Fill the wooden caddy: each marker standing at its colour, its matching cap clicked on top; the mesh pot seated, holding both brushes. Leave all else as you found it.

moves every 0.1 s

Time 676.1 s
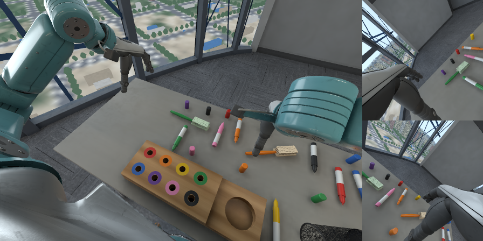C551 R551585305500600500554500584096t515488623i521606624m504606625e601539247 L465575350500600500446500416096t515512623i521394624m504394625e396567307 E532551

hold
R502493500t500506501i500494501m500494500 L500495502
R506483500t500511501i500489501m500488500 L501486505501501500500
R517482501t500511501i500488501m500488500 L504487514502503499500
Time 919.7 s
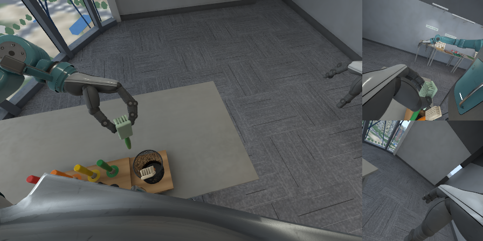C559 R621597334500599514501486599096t515491624i521603625m504602625e631545232 L466576290542553426417490446024t515471624i521433625m504433625e375566265 E510560

L519493486495506491500
L512502491497504494500
L506504495498502497500
hold
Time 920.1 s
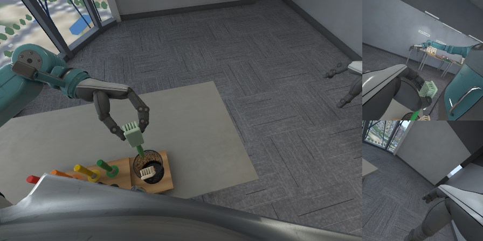C559 R621597334500599514501486599096t515491624i521603625m504602625e630545232 L472575286542544421413496452024t515471624i521433625m504433625e379572266 E510560

L500501500
hold
hold
Lm500505498
L500503501499500499500
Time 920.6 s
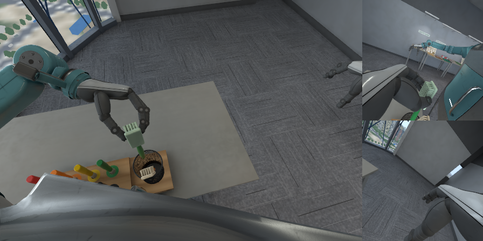C559 R621597334500599514501486599096t515491624i521603625m504602625e631545232 L472575286542544421413496452023t515471624i521433625m504433625e379573266 E510560

L500508501496500497500
L500517501494500497500
L500526501495500499500
L500534501497499500500
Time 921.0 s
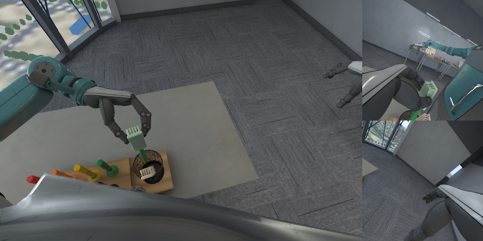C559 R621597334500599514501486599096t515491624i521603625m504602625e631545232 L472582286543538418412495452023t515471624i521433625m504433625e381576263 E510560

L501541501497499501500
L501543501497500502500
L501541501498500502500
L500535501499500502500
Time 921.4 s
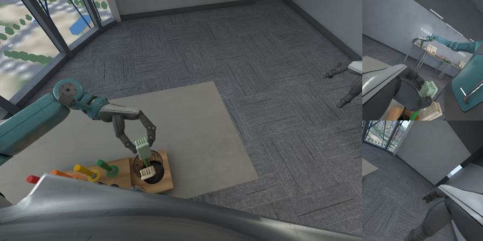C559 R621597334500599514501486599096t515491624i521603625m504602625e631545232 L472599286543535417413492452023t515471624i521433625m504433625e384582260 E510560

L500528501499500501500
L500521500
L500515500
L500509500t501494499i500505499m500503499
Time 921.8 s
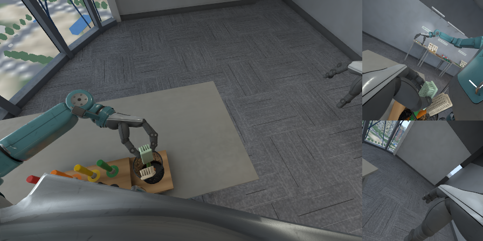C559 R621597334500599514501486599096t515491624i521603625m504602625e631545232 L472609286543534416413490452023t515471624i521433625m504433625e387586259 E510560

L500505500t499500500i500501500m500500501
Lt500501500i500499500m500499500
Lt500501500i500498500m500498500
Lt500501500i500497500m500497500
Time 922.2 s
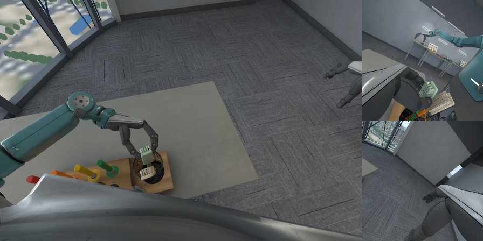C559 R621597334500599514501486599096t515491624i521603625m504602625e631545232 L472610286543534416413490452027t515474624i521432625m504431625e387586259 E510560

Lt500502500i500497500m500497500
Lt500507500i500494500m500494500
Lt501507500
hold
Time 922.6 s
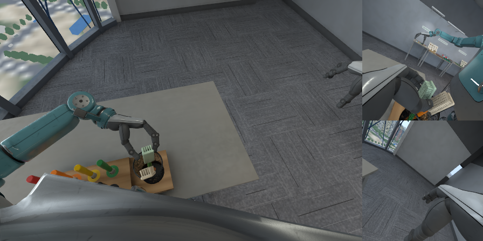C559 R621597334500599514501486599096t515491624i521603625m504602625e631545232 L472610286543534416413490452038t515479624i521426625m504426625e387586259 E510560

hold
L495495510500499500500
L488490522500498500500t500501500
L481489533500494500500
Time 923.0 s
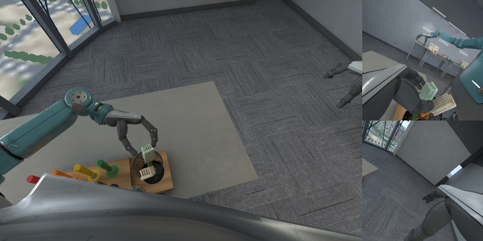C559 R621597334500599514501486599096t515491624i521603625m504602625e630545232 L470608291544534417414490450041t515481624i521425625m504425625e387585261 E510560

L476492540500489500500
L472494545500486500500
L471495546500485500500
L471495546500485500500
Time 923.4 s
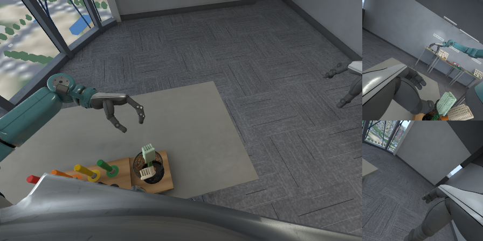C559 R621597334500599514501486599096t515491624i521603625m504602625e631545232 L459605310559534427424490435042t515481624i521425625m504425625e386582264 E510560

L471495546500485500500
L470496546500484500500
L469496544500484500500
L465495540500484500500
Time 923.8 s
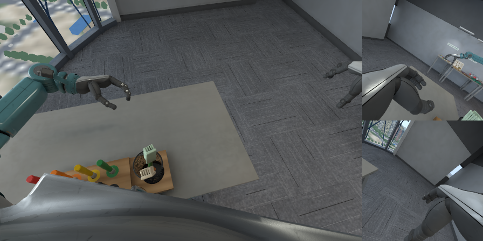C559 R621597334500599514501486599096t515491624i521603625m504602625e631545232 L447603330574534442441490420042t515481624i521425625m504425625e386580269 E510560

L460494536500484500500
L455493530500483501500
L452493525501483501500e489487498
L452493520501484500500e489487498
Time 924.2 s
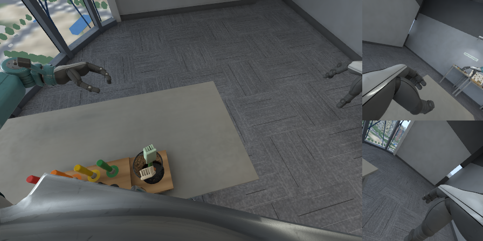C559 R621597334500599514501486599096t515491624i521603625m504602625e630545232 L429600344586534461462490408042t515481624i521425625m504425625e383576270 E510560

L455494517500486500500
L465495515500489500500
L477496513500492500500
L489498508500495500500
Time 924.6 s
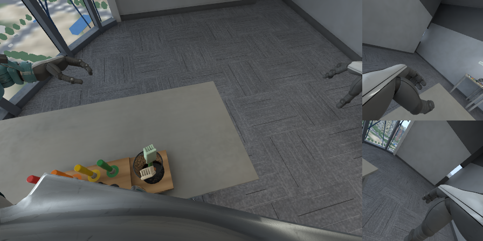C559 R621598334500599514501486599096t515491624i521603625m504602625e630545232 L414598351591534476478491403042t515481624i521425625m504425625e381573271 E510560

hold
hold
hold
L500500500
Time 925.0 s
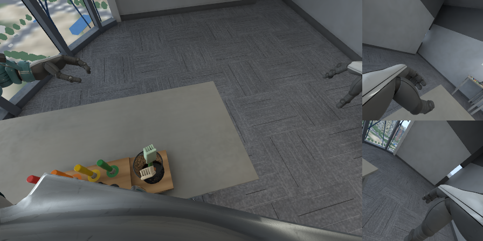C559 R621598334500599514501486599096t515491624i521603625m504602625e630545232 L413598352591534478480491402042t515481624i521425625m504425625e381572271 E510560

hold
hold
hold
hold
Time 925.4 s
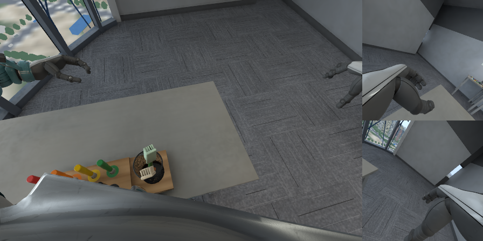C559 R621598334500599514501486599096t515491624i521603625m504602625e630545232 L413598352591534478480491402042t515481624i521425625m504425625e381572271 E510560

done
